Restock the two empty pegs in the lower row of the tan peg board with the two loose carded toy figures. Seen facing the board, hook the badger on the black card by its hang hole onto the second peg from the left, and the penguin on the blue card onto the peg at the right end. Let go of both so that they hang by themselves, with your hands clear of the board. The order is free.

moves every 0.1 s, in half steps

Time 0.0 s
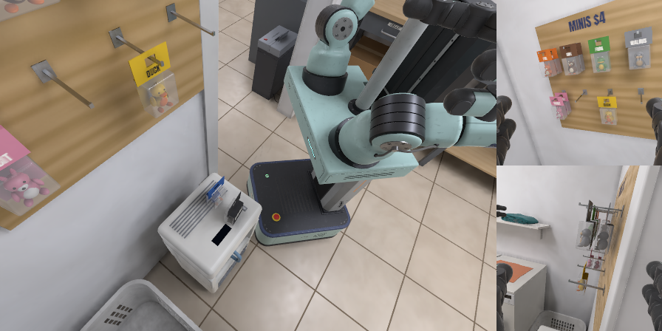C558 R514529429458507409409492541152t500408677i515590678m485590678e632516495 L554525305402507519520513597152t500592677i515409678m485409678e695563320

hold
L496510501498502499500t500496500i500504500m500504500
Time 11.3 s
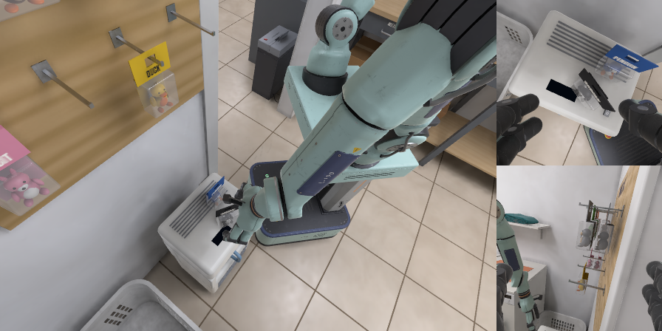C558 R514529429458507409409492541152t500408677i515590678m485590678e632516495 L511670312471593523518482597093t500559676i515443678m485443678e560522309

L508500484508530520500
L506502483508530520500
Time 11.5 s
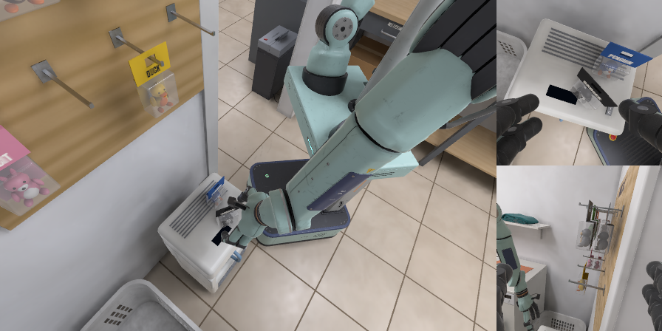C558 R514529429458507409409492541152t500408677i515590678m485590678e632516495 L511670310467590528529481594093t500559676i515443678m485443678e563524303

L506504483508530520500
L508506484510530520500
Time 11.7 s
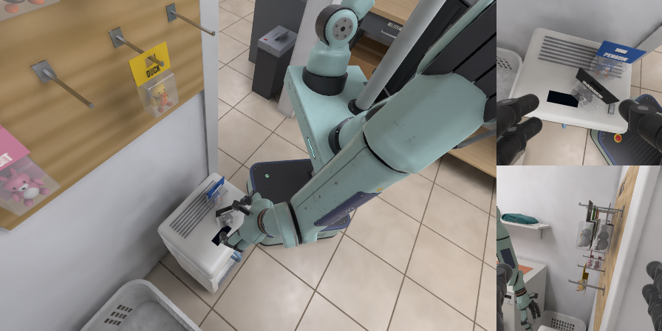C558 R514529429458507409409492541152t500408677i515590678m485590678e632516495 L512670309464587534541482590093t500559676i515443678m485443678e564526298

L508506484510530520500
L508508484508530520500
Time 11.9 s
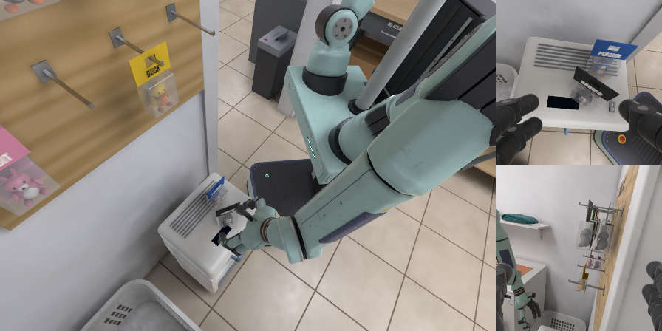C558 R514529429458507409409492541152t500408677i515590678m485590678e632516495 L513671307462583541551482584093t500559676i515443678m485443678e565529293

L505510485508530520500
L505512487508530520500
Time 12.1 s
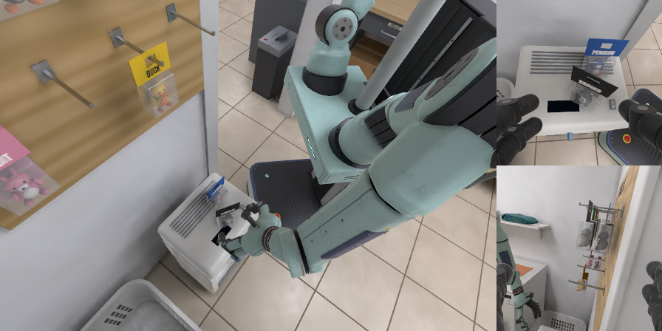C558 R514529429458507409409492541152t500408677i515590678m485590678e632516495 L513671306461579547562484577093t500559676i515443678m485443678e565533289

L505512487508528520500
L505514487509528518500
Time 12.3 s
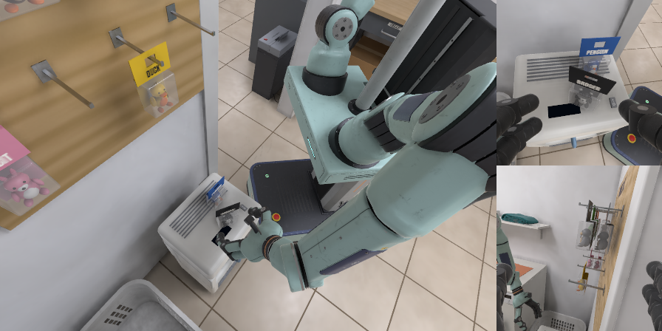C558 R514529429458507409409492541152t500408677i515590678m485590678e632516495 L514673305461575553571487570093t500559676i515443678m485443678e565537285

L505516487509530518500
L504518489508530520500
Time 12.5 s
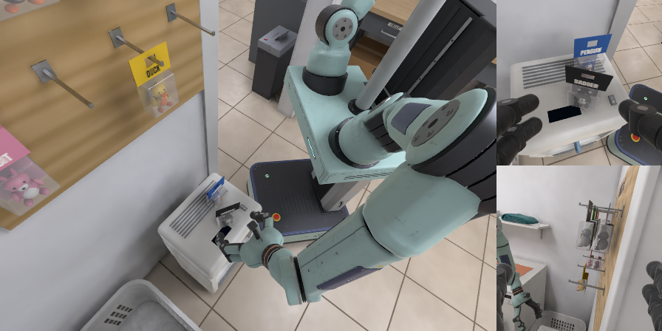C558 R514529429458507409409492541152t500408677i515590678m485590678e632516495 L514674303463571560578490561093t500559676i515443678m485443678e564541281

L503520491508530520500
L503522491508528520500
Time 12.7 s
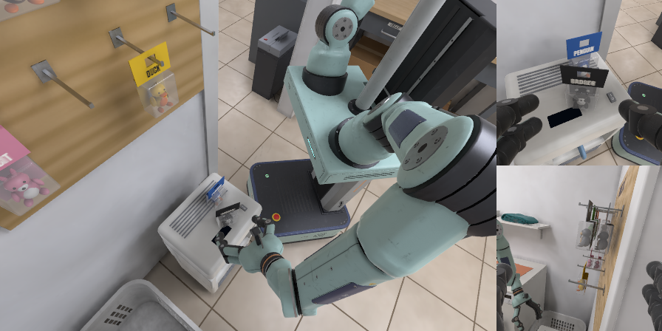C558 R514529429458507409409492541152t500408677i515590678m485590678e632516495 L515676303465567565585494552093t500559676i515443678m485443678e564547277

L503524491509526518500
L500516494505516510500
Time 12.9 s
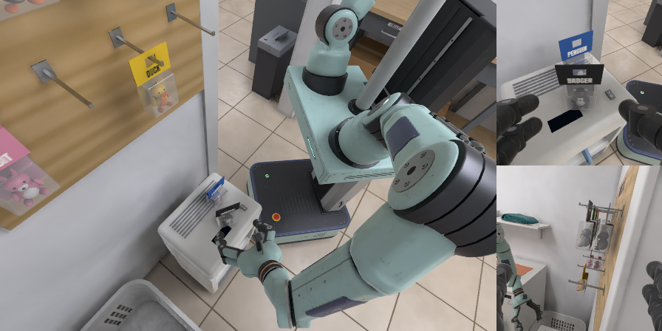C558 R514529429458507409409492541152t500408677i515590678m485590678e632516495 L515678302467563571590499543093t500559676i515443678m485443678e563552274

hold
hold
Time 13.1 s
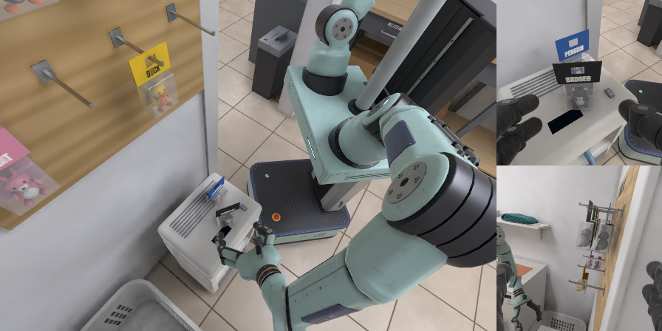C558 R514529429458507409409492541152t500408677i515590678m485590678e632516495 L515679301468562572591500541093t500559676i515443678m485443678e563554273

L501500503500500500500
hold
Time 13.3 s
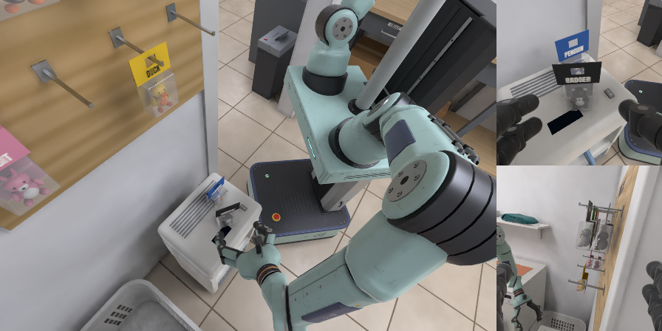C558 R514529429458507409409492541152t500408677i515590678m485590678e632516495 L515679302468562572591500541093t500559676i515443678m485443678e563554273

L498508506
L492522516
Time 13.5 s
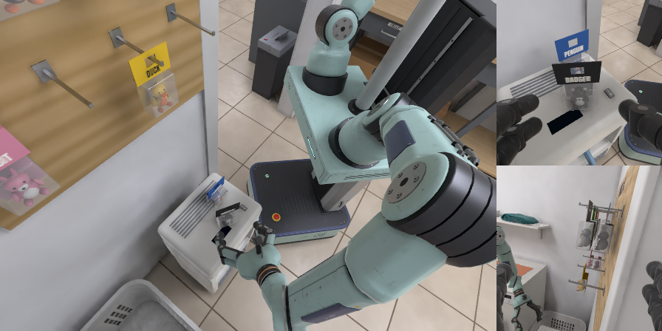C558 R514529429458507409409492541152t500408677i515590678m485590678e632516495 L515680302468562572591500541093t500559676i515443678m485443678e563554273

L485540531
L480556544
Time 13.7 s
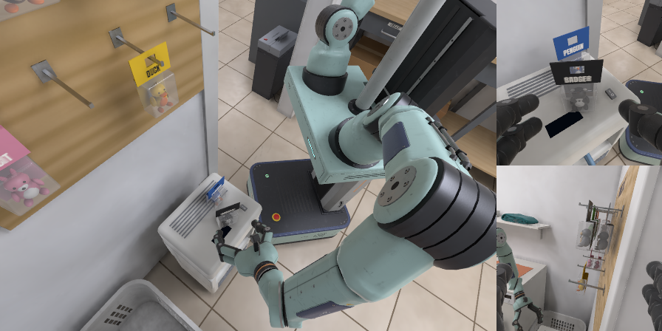C558 R514529429458507409409492541152t500408677i515590678m485590678e632516495 L513684305468561572591500541093t500559676i515443678m485443678e561557272

L478560550500498500500t500496500i500504500m500504500
L479556548t500494500e466546499
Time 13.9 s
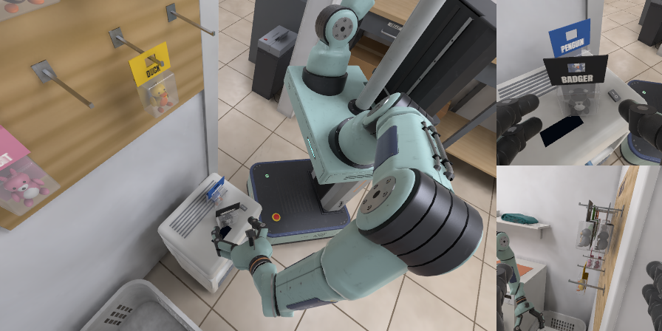C558 R514529429458507409409492541152t500408677i515590678m485590678e632516495 L511690310468561572591499541092t500558676i515443678m485443678e557563272

L481548542t500498500i500501500m500501500e470538502
L481542542t500497500i500502500m500502500e473534503
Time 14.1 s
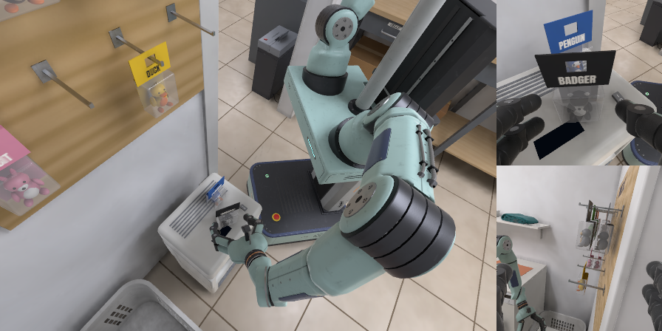C558 R514529429458507409409492541152t500408677i515590678m485590678e632516495 L509695315468561572591499541086t500554676i515446678m485446678e554567272

L484536539t500492500i500507500m500507500
L485528535t500497500i500503500m500503500
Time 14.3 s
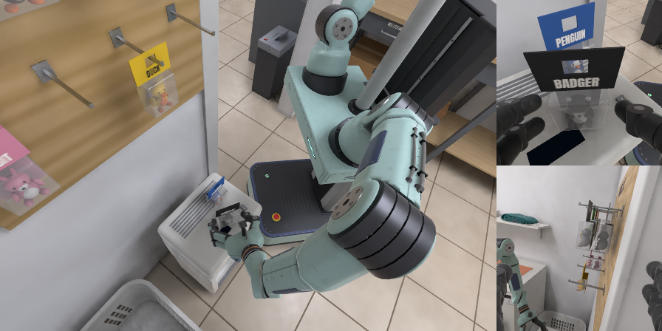C558 R514529429458507409409492541152t500408677i515590678m485590678e632516495 L507699319468561572591500541082t500552676i515447678m485447678e551571272

L489518524t500496500i500505500m500505500
L494508511t500495500i500505500m500505500
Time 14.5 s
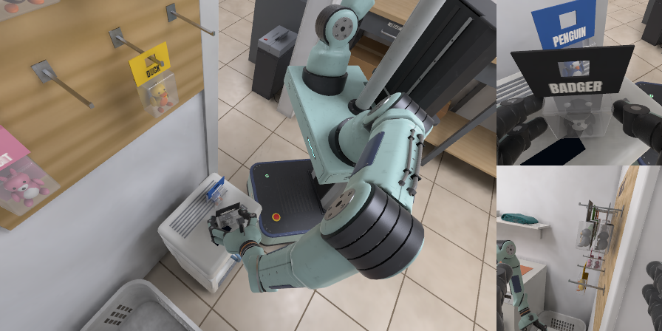C558 R514529429458507409409492541152t500408677i515590678m485590678e632516495 L506701321468561572591500541078t500550676i515450678m485450678e550573272

L499502502
Lt500495500i500505500m500505500
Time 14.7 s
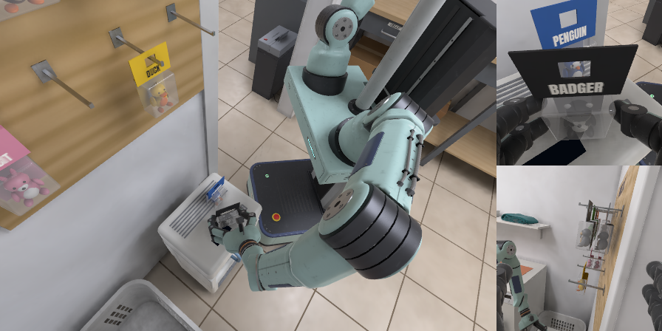C558 R514529429458507409409492541152t500408677i515590678m485590678e632516495 L506702322468561572591500541070t500546676i515453678m485453678e550573272

Lt500495500i500505500m500505500
Lt500501500i500505500m500501500
Lt500495500m500504500
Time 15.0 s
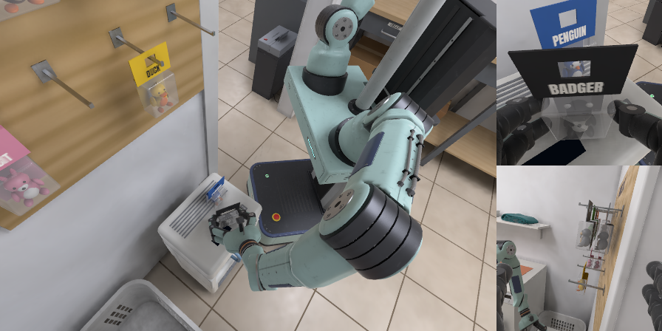C558 R514529429458507409409492541152t500408677i515590678m485590678e632516495 L506702322467561572591500541067t500545676i515456678m485455678e550573272

Lt500486498i500509499m500510499
Lt500478496i500514498m500515498
L500496500
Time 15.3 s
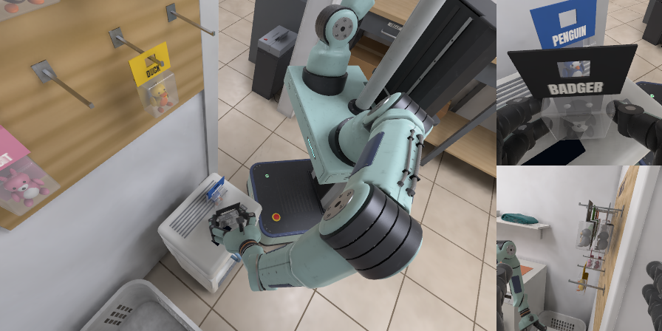C558 R514529429458507409409492541152t500408677i515590678m485590678e632516495 L506702322468561572591500541065t500544677i515456678m485456678e550573272

L500480500t500479495i500517497m500517497
L497460501
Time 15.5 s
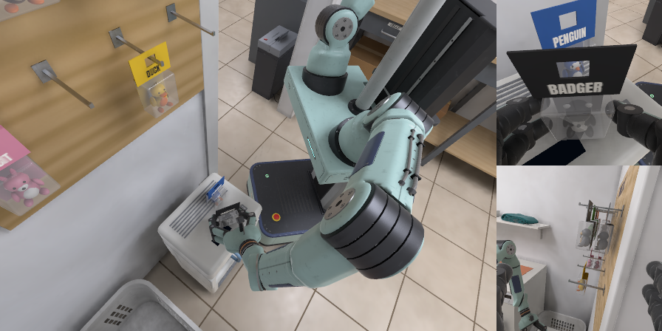C558 R514529429458507409409492541152t500408677i515590678m485590678e632516495 L506700322467561572591500541064t500543676i515456678m485456678e550571273

L492438504500498500500
L487420508500494500500
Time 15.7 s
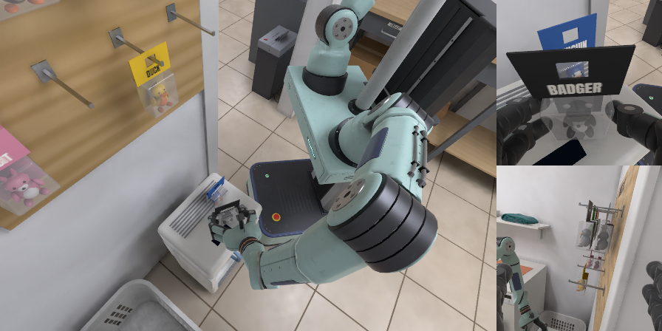C558 R514529429458507409409492541152t500408677i515590678m485590678e632516495 L505694322467562572591500542064t500543676i515456678m485456678e552566274

L480402508500490500500
L473392503500488500500
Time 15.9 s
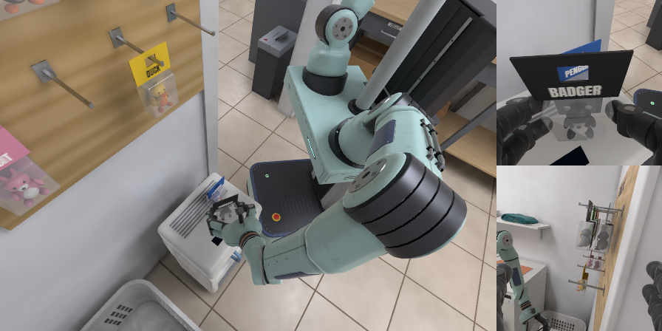C558 R514529429458507409409492541152t500408677i515590678m485590678e632516495 L503685323464562570589500545064t500543676i515456678m485456678e554557277

L469388498502486501500
L467390492502486501500
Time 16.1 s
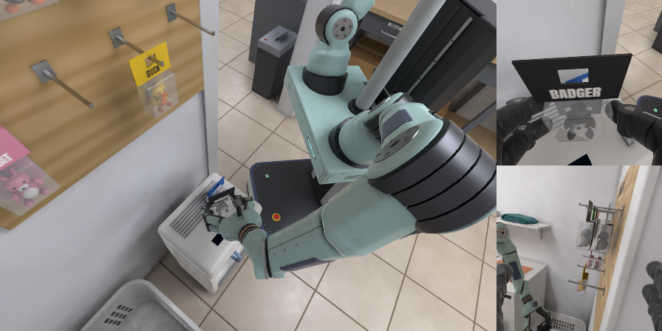C558 R514529429458507409409492541152t500408677i515590678m485590678e632516495 L501676323462562568587500549064t500543676i515456678m485456678e558547281

L464392487502484501500
L461392484502484501500
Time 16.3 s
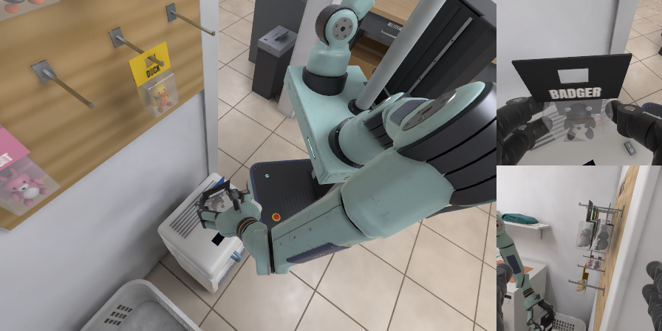C558 R514529429458507409409492541152t500408677i515590678m485590678e632516495 L497664322458562566585500553064t500543676i515456678m485456678e563538285

L461394480500482500500
L460394475500482500500
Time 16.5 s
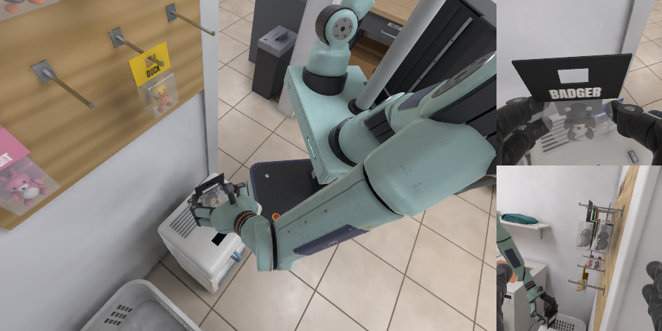C558 R514529429458507409409492541152t500408677i515590678m485590678e632516495 L492650319453562563580500560064t500543676i515456678m485456678e568531290

L460394475502482501500
L459396473502482501500
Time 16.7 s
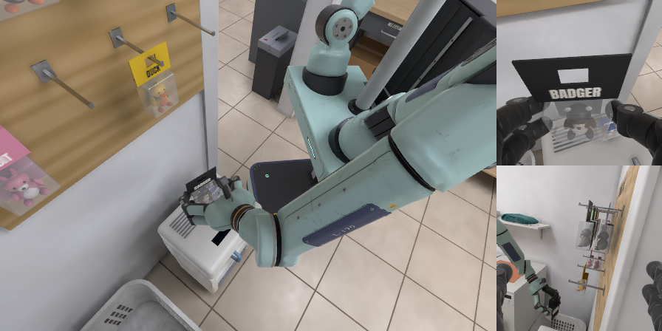C558 R514529429458507409409492541152t500408677i515590678m485590678e632516495 L488639316449562560576500565064t500543676i515456678m485456678e572525294

L459396473500482500500
L459396473500482500500
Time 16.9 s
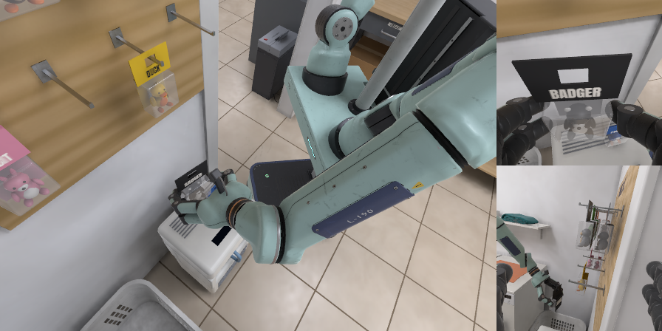C558 R514529429458507409409492541152t500408677i515590678m485590678e632516495 L484631314446562557572500569064t500543676i515456678m485456678e577520298

L458396475500484500500
L456396474500484500500
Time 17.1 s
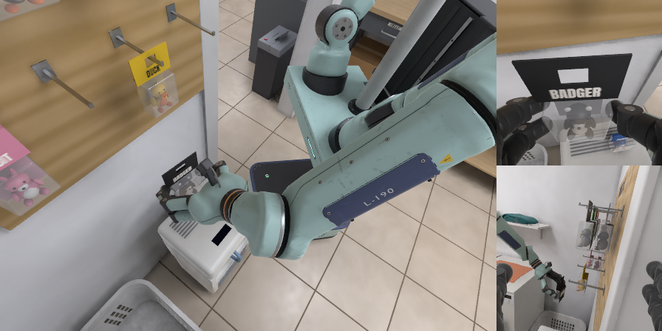C558 R514529429458507409409492541152t500408677i515590678m485590678e632516495 L480620311443562553568500573064t500543676i515456678m485456678e581517302

L454396475501486503500
L454400480501488503500
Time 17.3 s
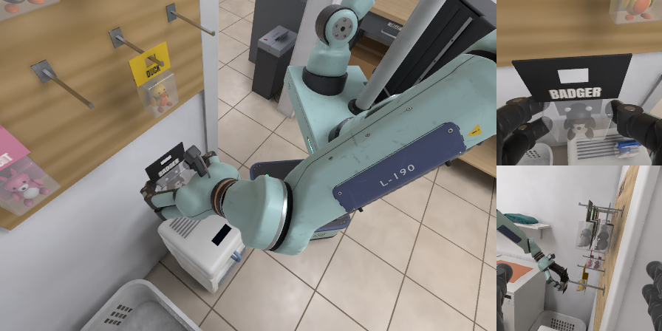C558 R514529429458507409409492541152t500408677i515590678m485590678e632516495 L474607308439562550563500578064t500543676i515456678m485456678e584515304

L456410487500490500500
L458422492500492500500
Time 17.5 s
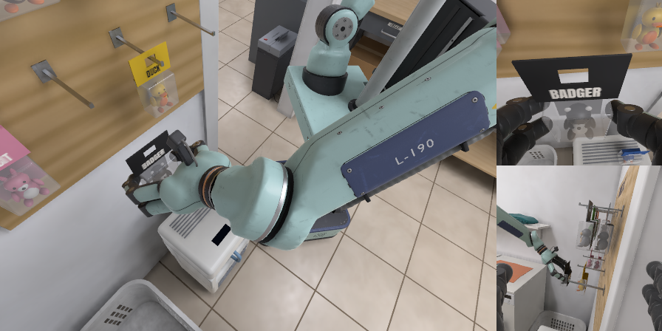C558 R514529429458507409409492541152t500408677i515590678m485590678e632516495 L470597306437562547560499580064t500543676i515456678m485456678e585513306

L461434497
L463442502
